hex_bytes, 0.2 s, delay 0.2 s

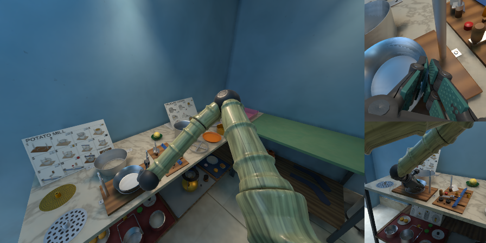R -228 607 509, -37 65 66, 90 42 9, 6. Camera 673, 0 45 90, 100 0 0

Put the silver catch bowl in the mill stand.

8048008057F87FE7FAAED
